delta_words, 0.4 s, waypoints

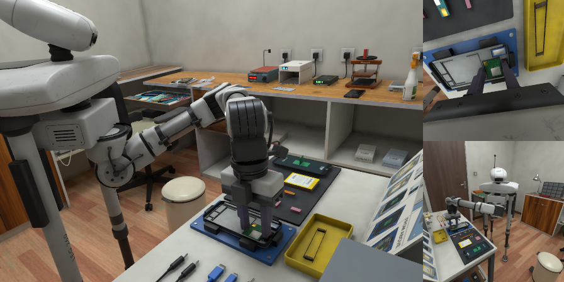R 54 385 474, 4 100 -3, 78 -5 -62, 38. Base. Camera 419, -3 38 92, 100 9 0

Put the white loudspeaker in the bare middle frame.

R right 6 up 21 away 18 cw 1 close 13 B500500500
